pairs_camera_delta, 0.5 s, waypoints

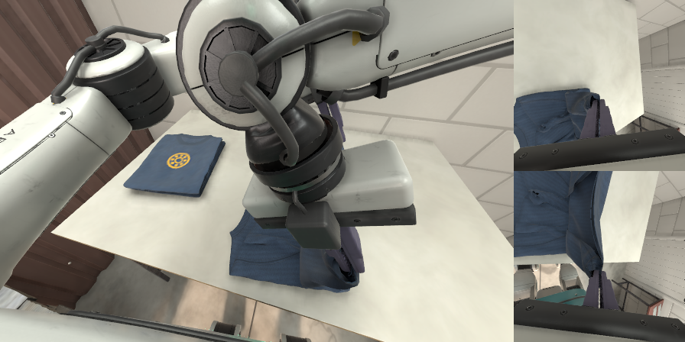R 125 118 229, 51 70 50, 82 -21 -54, 4. L 207 -86 435, 51 70 51, 82 -20 -54, 4. Base. Head 8 46. Camera 502, 0 -70 -72

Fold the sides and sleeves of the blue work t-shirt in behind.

R: position x=-19 y=-7 z=+7 rotation rx=+0.0 ry=-3.0 rz=-3.1 grip=+2 | L: position x=-41 y=-11 z=+11 rotation rx=+0.0 ry=-3.2 rz=-3.3 grip=+2 | base forward=+0 left=+0 turn_left=-4.8 | head pan=+0.1 tilt=+0.0
